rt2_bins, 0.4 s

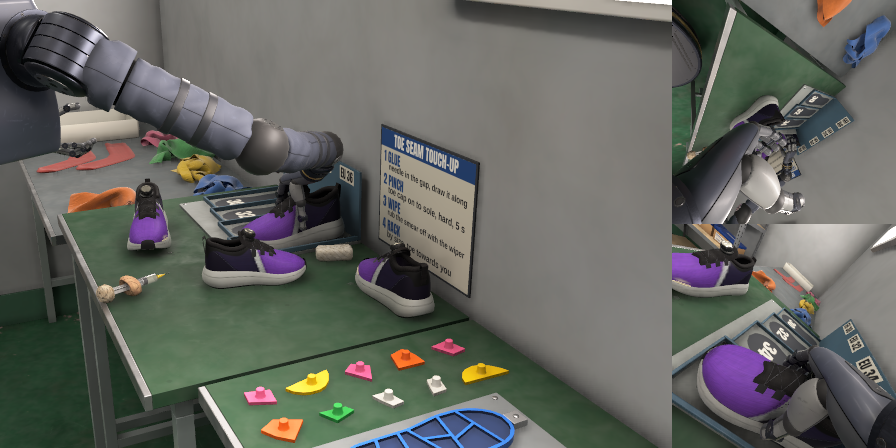R 618 -217 930, 6 11 -99, 40 91 12, 88, tips 15 -5 124, 21 98 126, 4 98 126, -13 99 121, -28 99 105. L 449 272 1103, 61 -72 33, -15 31 94, 73, tips 15 -3 124, 21 -91 125, 4 -91 125, -12 -91 121, -27 -89 109. Base. Camera -666 -1238 1504, 77 54 -34, 57 -82 0

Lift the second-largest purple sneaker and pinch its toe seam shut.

0 127 126 137 128 128 128 44 128 136 130 128 125 129 128 126 128 128 125 128 128 126 129 128 128 128 128 128 128 62 128 128 128 128 128 128 128 128 128 128 128 128 128 128 128 128 128 128
